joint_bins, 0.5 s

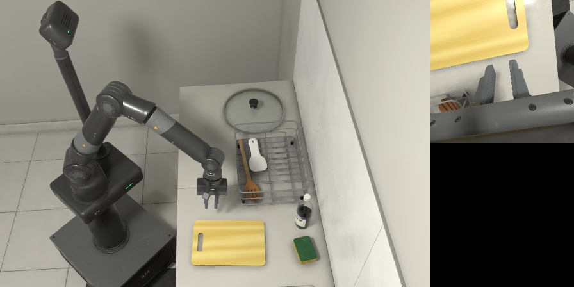R joints -47 27 -24 97 -4 58 73, 573 228 122, 9 -23 -97, -71 -69 10, 25. Camera 1271 -372 1630, -46 43 -78, 73 68 -6

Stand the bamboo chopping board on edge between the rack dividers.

141 120 112 166 112 72 126 58
